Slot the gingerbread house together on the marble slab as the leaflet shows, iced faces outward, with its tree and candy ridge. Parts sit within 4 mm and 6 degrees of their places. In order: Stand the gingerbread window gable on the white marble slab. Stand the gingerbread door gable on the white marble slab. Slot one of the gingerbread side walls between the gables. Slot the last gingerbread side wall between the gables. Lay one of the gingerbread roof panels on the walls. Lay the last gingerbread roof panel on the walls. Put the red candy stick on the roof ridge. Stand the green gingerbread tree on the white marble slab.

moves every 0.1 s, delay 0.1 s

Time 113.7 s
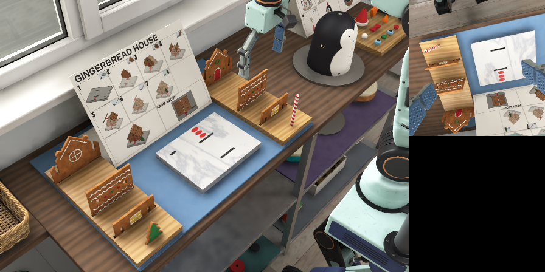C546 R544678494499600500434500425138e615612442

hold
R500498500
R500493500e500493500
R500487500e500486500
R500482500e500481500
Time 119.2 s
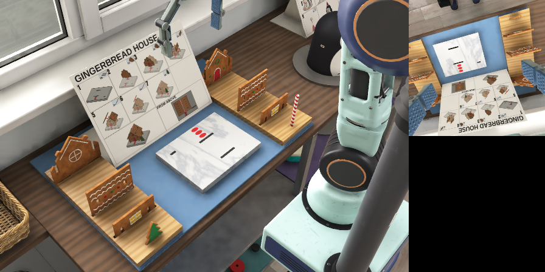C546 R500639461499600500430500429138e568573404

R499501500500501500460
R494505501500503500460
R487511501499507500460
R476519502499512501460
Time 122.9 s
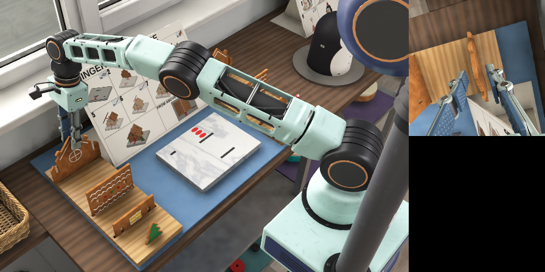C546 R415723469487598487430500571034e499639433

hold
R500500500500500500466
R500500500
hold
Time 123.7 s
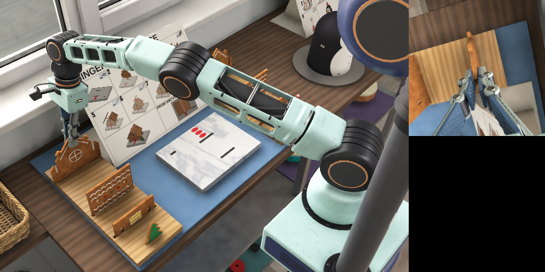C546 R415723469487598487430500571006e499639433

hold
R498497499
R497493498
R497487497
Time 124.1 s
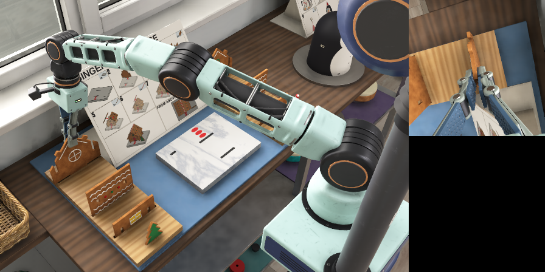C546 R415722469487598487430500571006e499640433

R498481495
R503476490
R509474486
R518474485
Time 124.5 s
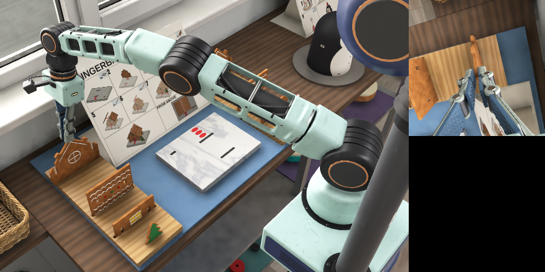C546 R415714466486598487430499571007e499635431

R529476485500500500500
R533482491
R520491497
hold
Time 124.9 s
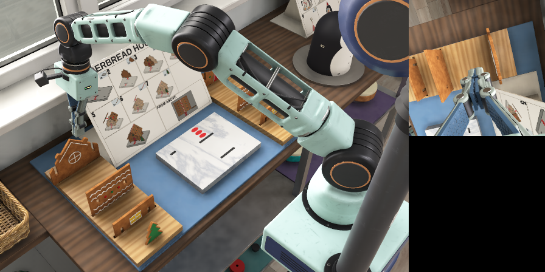C546 R427705461485598488430498571000e508612423

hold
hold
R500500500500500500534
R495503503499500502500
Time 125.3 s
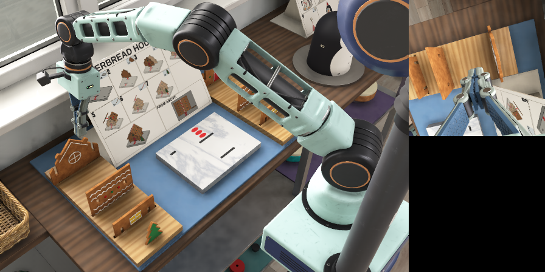C546 R427705461486598487430499571000e507613424

R489506507498500505500
R484509511497500507500
R481510512497499507500
R483510511498499507500
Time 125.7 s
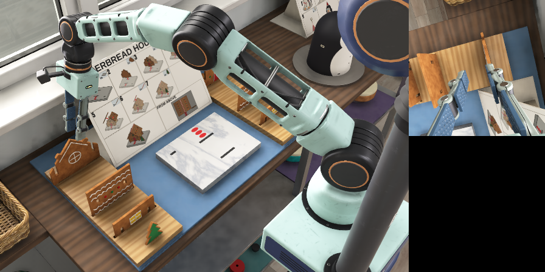C546 R422708464479597484430496571034e507616427

R486508508498500506500
R492504504
hold
R500500500500500501500
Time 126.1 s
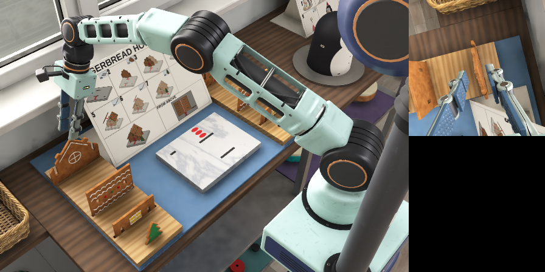C546 R417711468473595482430494571034e505622432

hold
hold
R500504500
R500508499
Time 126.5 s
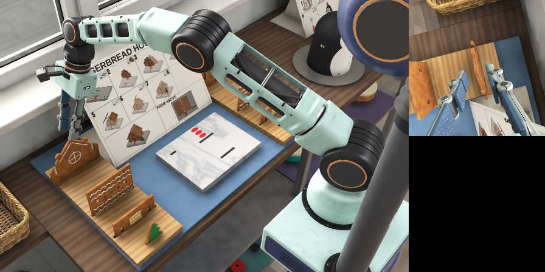C546 R417711468473595482430493571034e506621432

R500514499
R500518500500500501500
R500521500
R500521500
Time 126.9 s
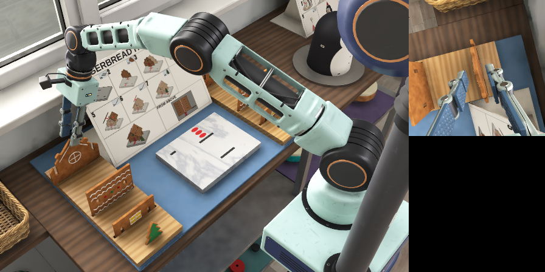C546 R417717467472594482430493571034e505623433

R500516500
R500510500
R500505500
hold
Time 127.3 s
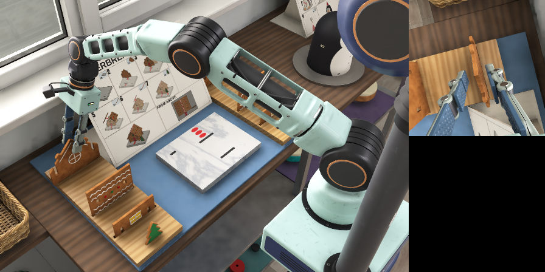C546 R417723467472594482430493571034e504626434

hold
R500499500500500500466
hold
hold
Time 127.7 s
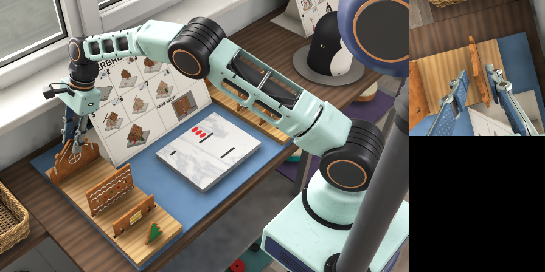C546 R417724467472594482430493571023e504626434

hold
hold
hold
hold
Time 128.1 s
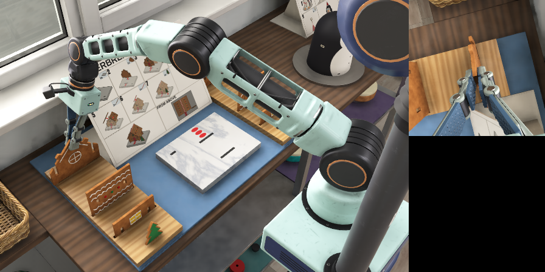C546 R417724467472594482430492571006e504626434

hold
R499497499
R498493498
R497486497
R498481495500500501500
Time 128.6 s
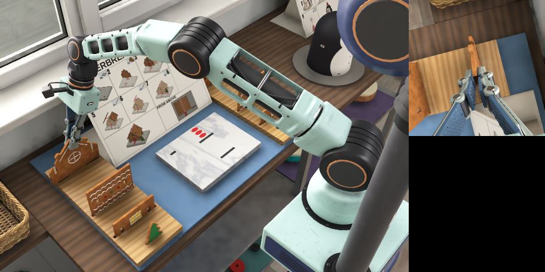C546 R416722467472594482430493571006e504626433

R503477490
R509474486
R519474484
R529477486
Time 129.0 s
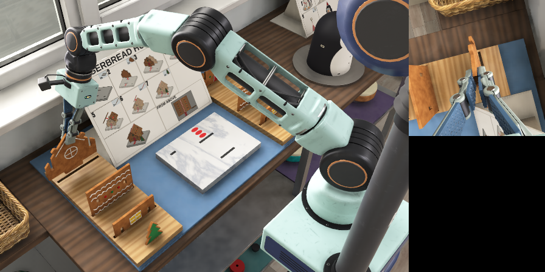C546 R417713463471594482430492571006e507617430

R540478492499500499500
R548480500499500498500
R554482509499499498500
R557483515499499498500
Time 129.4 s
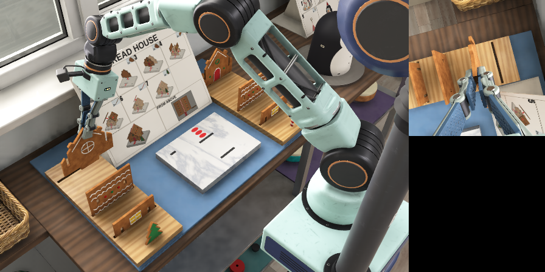C546 R434703459471594482430492571006e518601425

R560484518498500498500
R560486518498500497500
R560491518
R560497518499499498500
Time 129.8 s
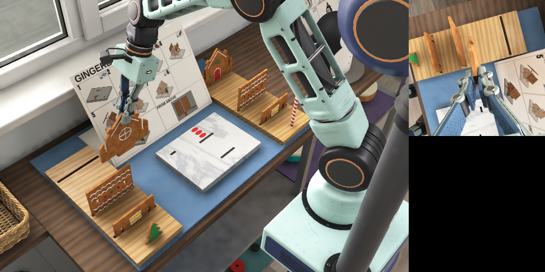C546 R459697466472594481430494571006e533589426

R560506517
R558514517499500498500
R557519517499500498500
R558521517499500498500
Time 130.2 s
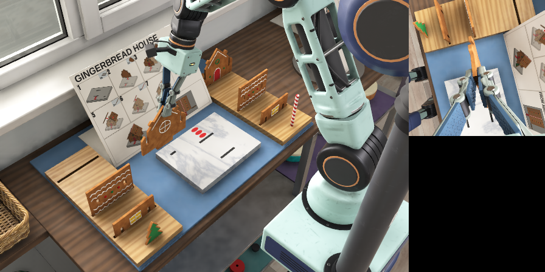C546 R487700474474595480430496571006e545584428

R558522517499500498500
R557522516
R552522515
R546522513499500498500
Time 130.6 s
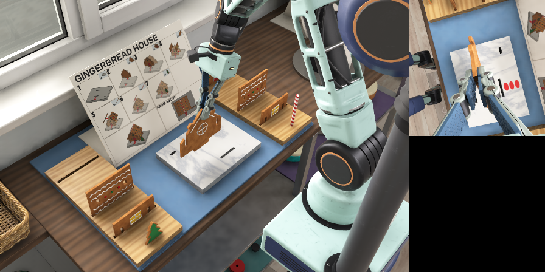C546 R509708481476595479429498571006e549585434

R535519510
R524516507
R512511503
R504507501
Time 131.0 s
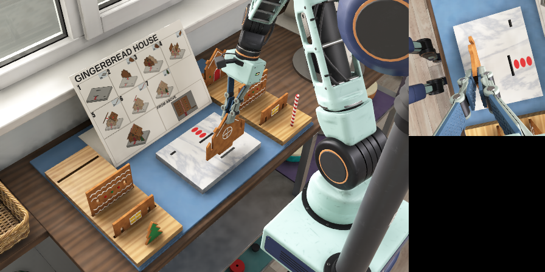C546 R525717485477595478429500571006e552588441

R501504500
hold
hold
hold
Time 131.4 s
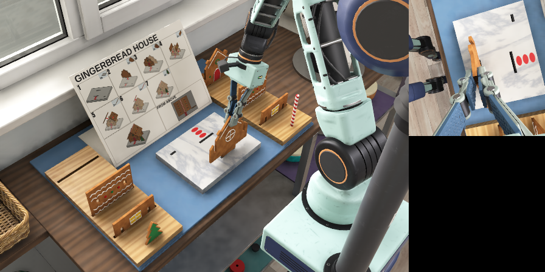C546 R526719486477595478429500571006e552588442

R499500501
R499501501
R499503501
R499505500
R500507500
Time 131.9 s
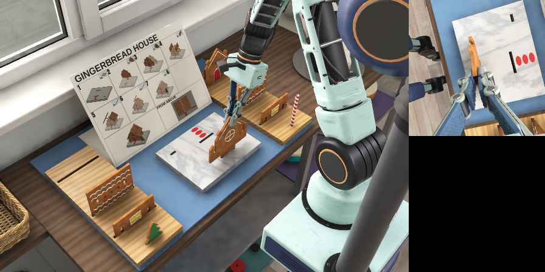C546 R526720486477595478429500571006e551589443

R501509500
R500509500
R500506500
hold
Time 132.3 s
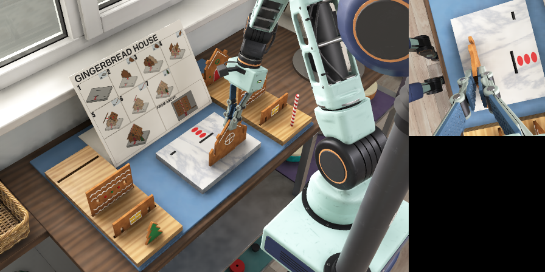C546 R526723486477595478429500571006e551591445

hold
R500501500500500500528
hold
hold
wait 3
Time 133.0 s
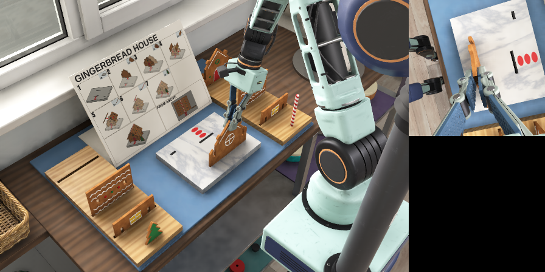C546 R526724486477595478429499571006e550591445

hold
hold
R500499500
R500495500
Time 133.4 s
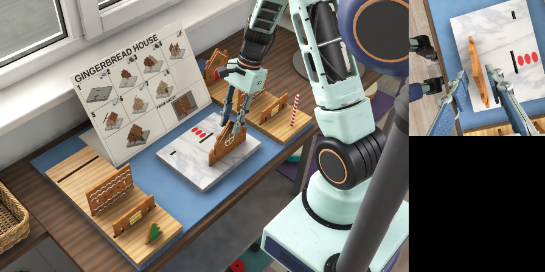C546 R526724486477595478429500571034e550591445

R500491500
R500484501
R499479502
R499478507501500499500
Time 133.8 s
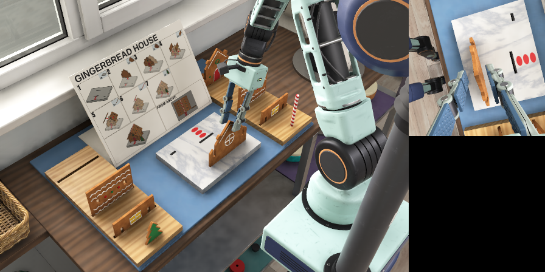C546 R526720486477595478429499571034e551589443

R498480514502500498500
R497485524503500496500
R496491534505500495500
R495496544507500493500
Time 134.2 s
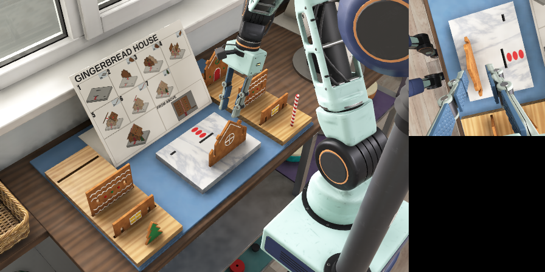C546 R525711492480596481430499571034e551587440

R495498552508500492500e478518514
R494499559509500492500
R493499562510500491500
R494498564510500491500
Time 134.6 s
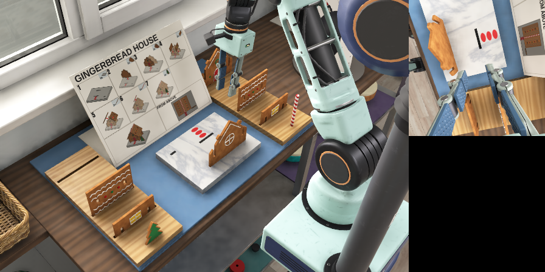C546 R523710514491599491429500571034e543595446

R493498564510500491500
R494499565511500491500
R493499565511500491500
R494499562511500491500
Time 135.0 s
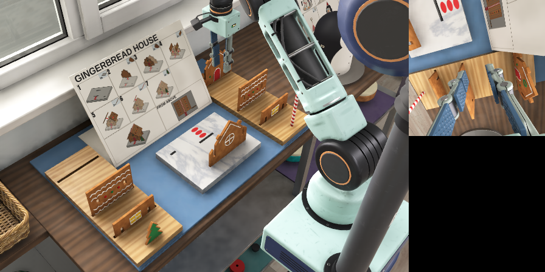C546 R520709541505600505429500571034e535610457

R494500558510500492500
R496502548508500494500
R497504539507500495500
R498506528506500496500
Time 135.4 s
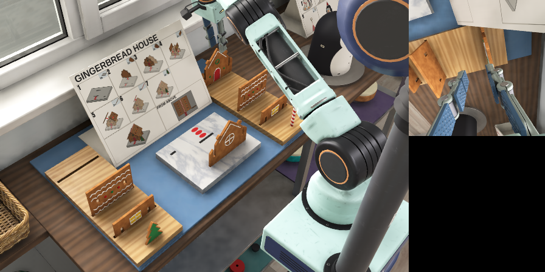C546 R518708565517597517429500571034e533633470

R498506516
R499505508
hold
hold
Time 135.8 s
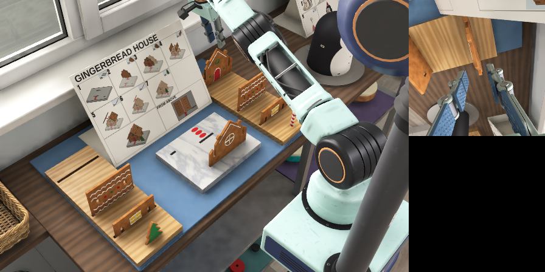C546 R517710572521595522429499571034e538650477

hold
hold
R500503501
R500507500
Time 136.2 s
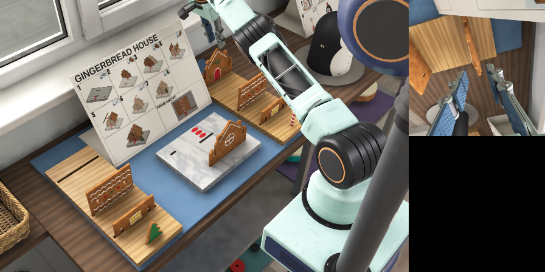C546 R517711573520595522429499571034e538650477

R501514500
R500519500501499499500
R501521500
R500520500
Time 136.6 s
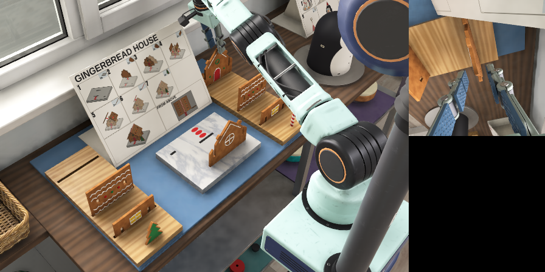C546 R517718573521595522429499570034e536649476

R500515501
R500511501
hold
hold
